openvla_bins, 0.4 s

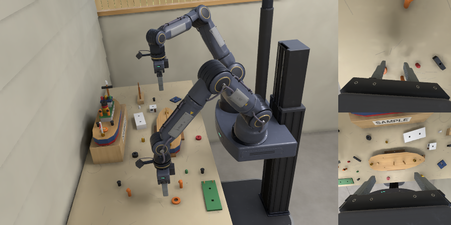R -40 -144 1448, 8 86 51, -5 -51 86, 110. L -15 304 1208, 8 86 51, -5 -51 86, 50. Base. Camera 914, -8 -86 -51

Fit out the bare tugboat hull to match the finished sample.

128 128 128 128 128 128 255 152 139 106 126 128 128 116 128 128 128
